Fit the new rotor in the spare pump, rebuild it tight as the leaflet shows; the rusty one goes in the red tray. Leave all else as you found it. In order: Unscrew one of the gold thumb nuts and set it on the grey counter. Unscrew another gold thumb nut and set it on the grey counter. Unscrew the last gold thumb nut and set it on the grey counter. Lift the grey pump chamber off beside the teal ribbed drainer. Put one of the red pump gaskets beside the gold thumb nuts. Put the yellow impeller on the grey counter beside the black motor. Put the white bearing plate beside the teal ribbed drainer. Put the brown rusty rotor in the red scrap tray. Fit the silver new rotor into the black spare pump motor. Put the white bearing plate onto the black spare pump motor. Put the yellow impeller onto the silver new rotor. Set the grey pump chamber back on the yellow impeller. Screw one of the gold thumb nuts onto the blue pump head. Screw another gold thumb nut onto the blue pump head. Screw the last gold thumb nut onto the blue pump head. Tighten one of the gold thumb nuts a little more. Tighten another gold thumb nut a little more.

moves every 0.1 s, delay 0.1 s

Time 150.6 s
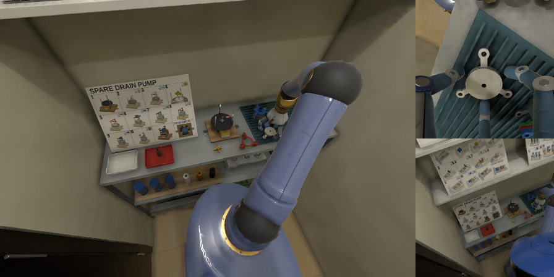C554 R577661379500600500476500597070t500457647i537521647m463521646e558550319 E489555

hold
Rt500503500i497499500m502499500
Rt500509500i493496500m507496500
Rt500512500i490494500m510494500
Rt500502500i497498500m503499500
Rt500505498i493496498m507496498
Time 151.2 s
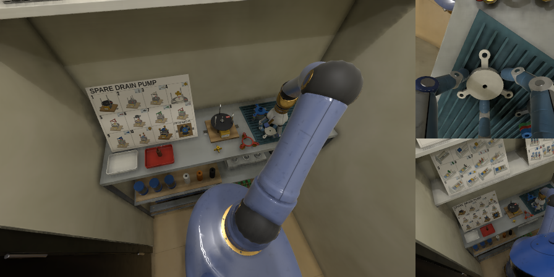C554 R577661379500600500476500597054t500466647i530518647m469518647e558550319 E489555

Rt500502499i498499499m502499499
Rt500507499i493496498m506497499
Rt500509498i490494497m510495497
Rt500510498i488493497m512493497
R500496500
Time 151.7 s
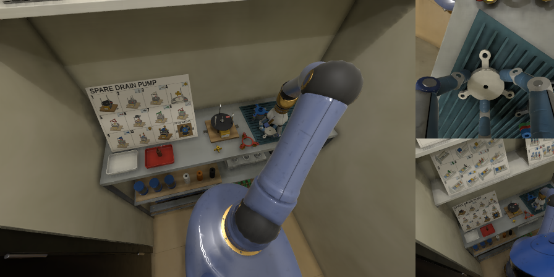C554 R577661379500600500476500597050t500468646i529517646m470517646e558550319 E489555

R500490500t500508498
R499474500
R496459500i488495496
R490447501
R482443503
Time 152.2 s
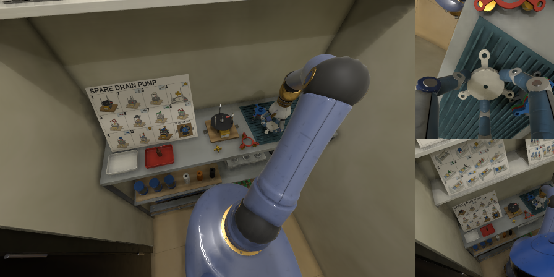C554 R576649379500600500476500597050t500468646i528516646m470517646e556546315 E489555

R469446504
R457454505
R447468506
R440479507
R436490508
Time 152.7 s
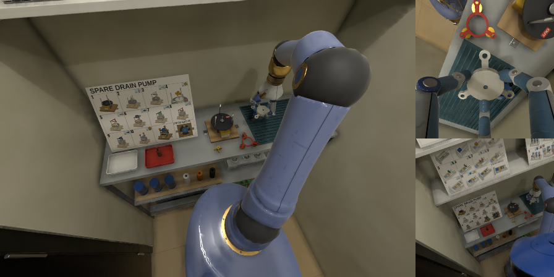C554 R556626381500600500476500597050t500468646i528517646m470517646e545538306 E489555

R435497507500499501500
R436501507
R438503507
R447507506
R458509504
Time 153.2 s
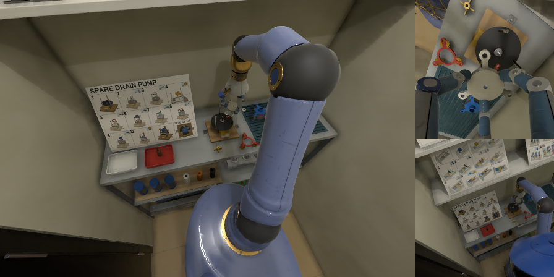C554 R523625385500600500475500597050t500468646i528517646m470517646e536538308 E489555

R477508502
R492506501i489495497m513494496
hold
hold
hold
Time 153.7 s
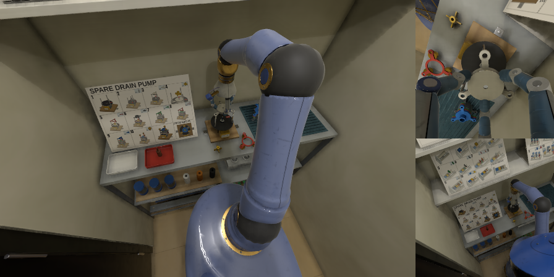C554 R515629386500600500475500597050t500468646i528517646m470517646e532539311 E489555

R501500499
R501500498500501500500
R501501497500503500500
R500503498
R500505499i488496496
R500506500
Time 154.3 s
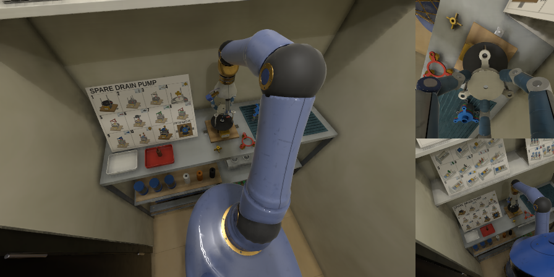C554 R515629385500600500478500597050t500468646i528517646m470517646e532539311 E489555

R500505500
R500505500
R500506500
R501506500
R501506500
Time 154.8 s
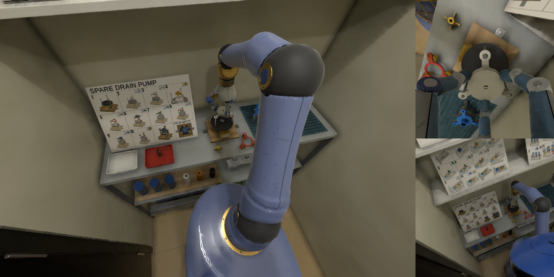C554 R515632385500600500478500597050t500468646i528517646m470517646e532540312 E489555

R500506499
R500506500
R500505500
R500506500e504502503
R500506500
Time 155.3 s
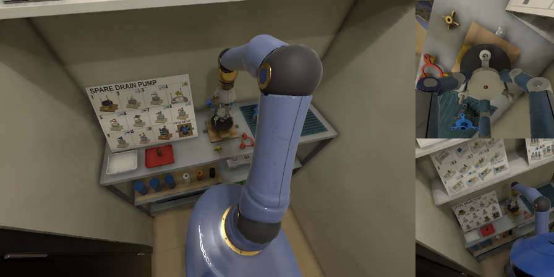C554 R515635385500600500478500597050t500468646i528517646m470517646e532540313 E489555

R500506500
R500505499
R500505499
R500506500
R500506500
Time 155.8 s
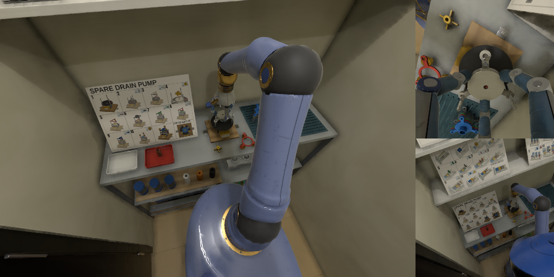C554 R515638384500600500478500597050t500468646i528517646m470517646e533541314 E489555

R500506500
R500506500
R500506500
R500505500i489496497m513495496
R500505500
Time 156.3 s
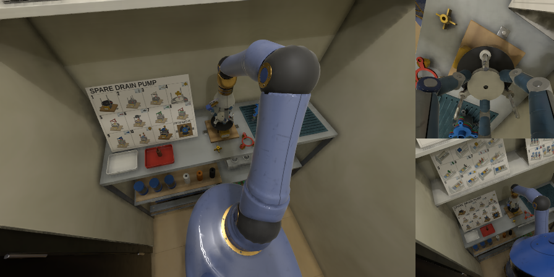C554 R515642385500600500478500597050t500468646i528517646m470517646e533542315 E489555

R500506500
R500506500
R500506500
R500505500
R500505500
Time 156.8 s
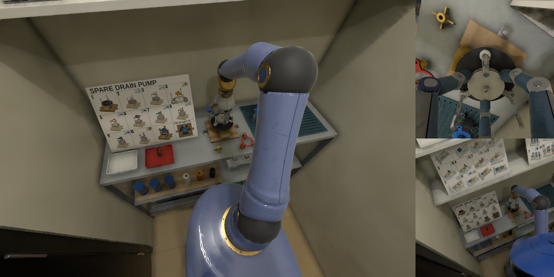C554 R515645385500600500478500597050t500469646i528517646m471518646e533543317 E489555

R500506500
R500506500
R500506500
R500504500
R500500500
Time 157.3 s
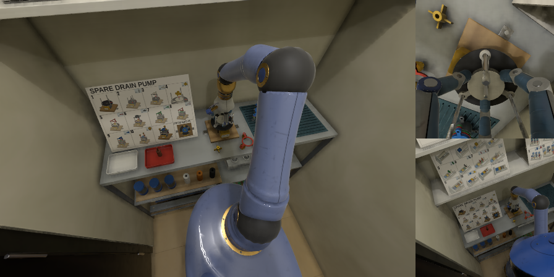C554 R515648385500600500478500597050t500469646i528517646m470518646e533543318 E489555

hold
hold
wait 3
Rt500504499i492497498m508496498
R500500499499500499500t500501500i498499500m502499500
Rt500499500i501500500m499500500
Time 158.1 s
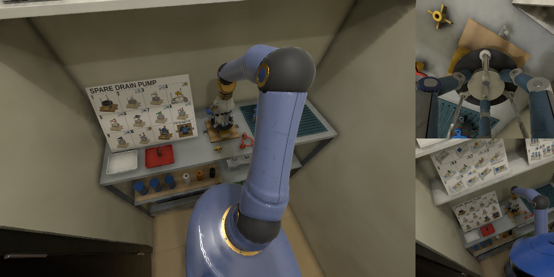C554 R515647385500600500478500597050t500468646i528518646m470518646e533543318 E489555

R500498500t500499500i501501500m499501500
R500492500t500498500i502501500m499501500
R500486500t500497500i502501500m498501500
R500483500t500493500i505503500m495503500
R500484501i505502500
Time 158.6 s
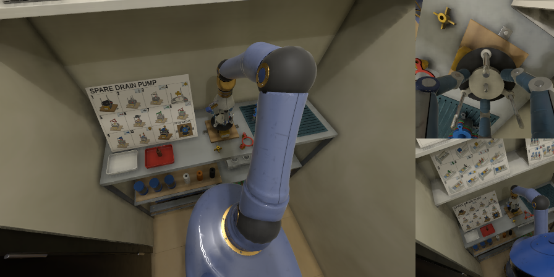C554 R515644384501600500478500597056t500465647i531519647m468519647e533543317 E489555

R500490500t500495500m498501500
R500495500
Rm500499500
hold
R500499500t500503500i498498500m502498500
R500490500t500505500i496497500m504497500
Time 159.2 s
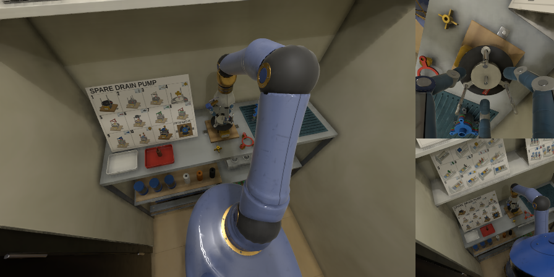C554 R515640385501600500478501597066t500459647i535521647m464521647e533542315 E489555

R500479500t500505500
R500471500t500505500i496498500m505498500
R500469498t500504500i496498500m505498500
R498475487i497498499m503498499
R496483474i498499500m501499500
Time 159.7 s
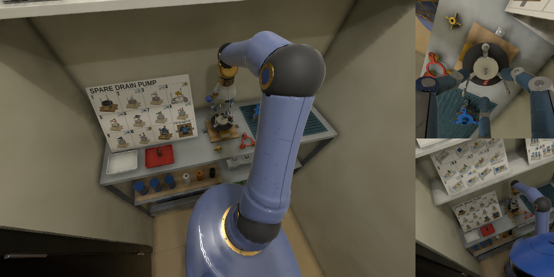C554 R515629384501600500478500597053t500466647i530518647m470518647e533539311 E489555

R493491457t500502499i497498499m503498499
R491498448
R492512448500499501500t500500501i500500501m501500500
R493528454t500499501i501501501m499501501
R495543467
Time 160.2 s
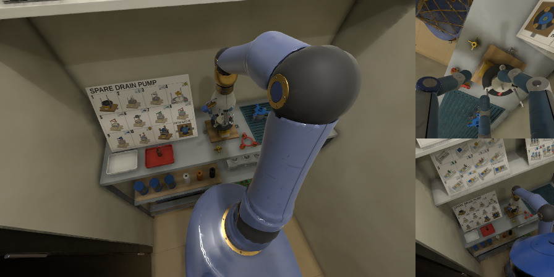C554 R512627364500600501477499597046t500468646i527516646m473515646e530531292 E489555

R496552479
R498553489499500500500
R500547495
R500535498
R500521499
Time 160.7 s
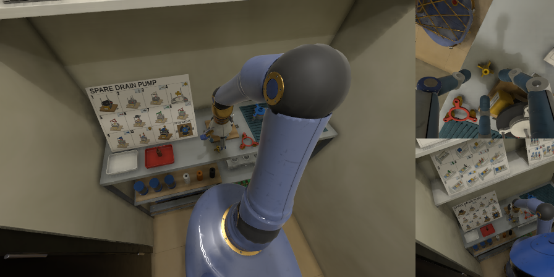C554 R511652353500600499477501597049t500467647i528516647m472516647e530533298 E489555

R500509499
hold
hold
hold
hold
R500506501500498500500
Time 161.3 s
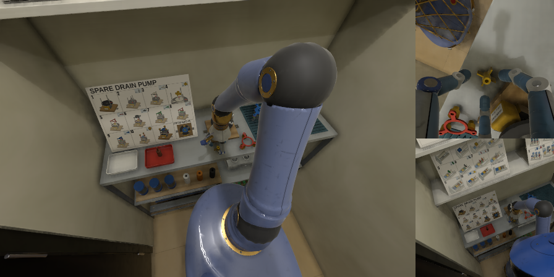C554 R511657353500600500477500597049t500467647i528516647m472516647e530535302 E489555

R500512501500497500500
R499515500
R499514500500499500500
R500509499
hold
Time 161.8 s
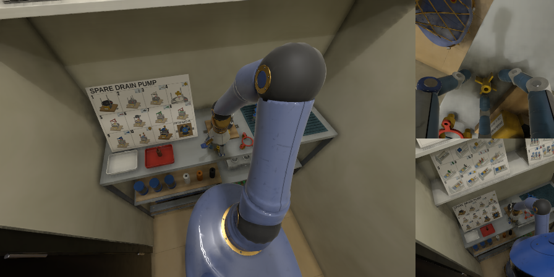C554 R510663353500600499474501597049t500467647i528516647m472516647e529537307 E489555

hold
R500499500
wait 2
Rt500506500i495497500m505497500
Rt500511500i490494500m510494500
Rt500504499i495497499m505497499
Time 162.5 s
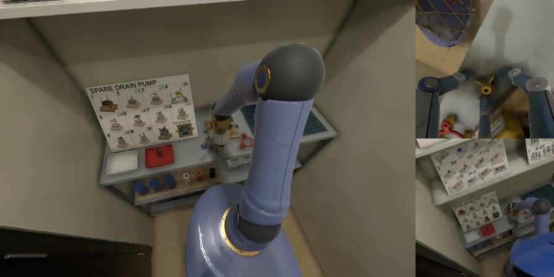C554 R511664353500600500474500597045t500470647i526515647m474515647e529537307 E489555

Rt500502500i499499500m501499500
Rt500503500i497498500m503498500
Rt500505499i496497499m504497499
Rt500502500i498499500m502499500
Rt500502499i498499499m502499499
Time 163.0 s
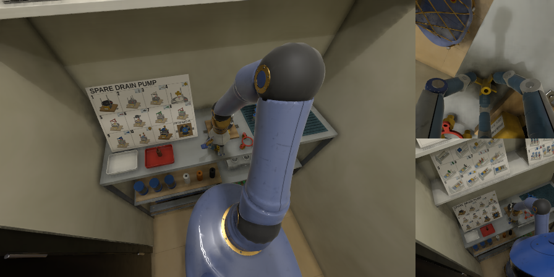C554 R511664353500600500474500597030t500477647i520512647m480511646e529537307 E489555

Rt500504499i496497499m503498499
hold
R500498500
R500494500
R500482501i498496498m500498499
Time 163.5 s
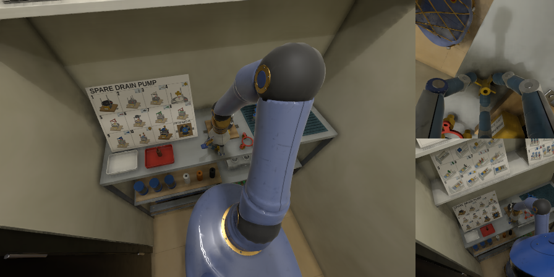C554 R511663353500600500474500597028t500477647i519512647m482511646e529537307 E489555

R500464502
R500448503
R501438507
R503437516
R505442527
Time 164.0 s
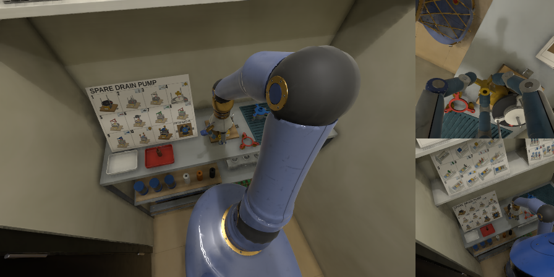C554 R511640355500600500474500597028t500477647i518511646m482511645e530532293 E489555

R507455541499501500500t500504498i499497499m500499500
R509476554
R510495558e510518549
R509508551
R506516534501501499500
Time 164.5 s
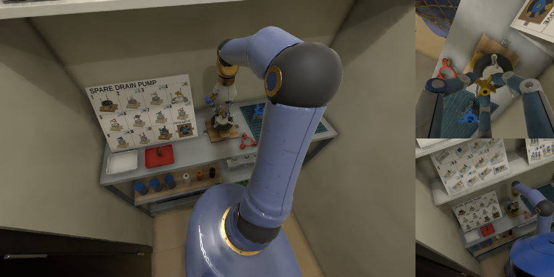C554 R514625378500600499475501597028t500477646i519511646m482511646e532535302 E489555

R502522516
R501525504
R501524500
R500518500
R500509500
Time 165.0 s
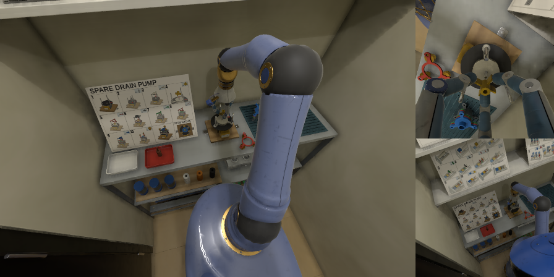C554 R516636385501600499475501597028t500477646i519511646m482511646e533541314 E489555

hold
hold
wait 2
R499500500
R499502500
R499504499
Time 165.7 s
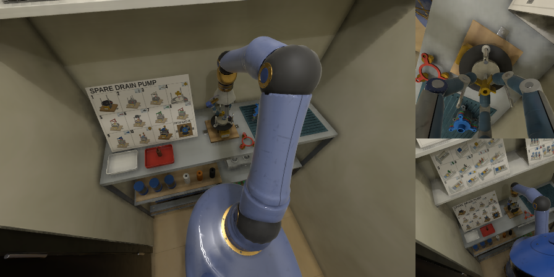C554 R515637385501600500475500597028t500477646i519511646m482511646e533541314 E489555

R500506499
R500506500
R500506500
R500506500
R500505500
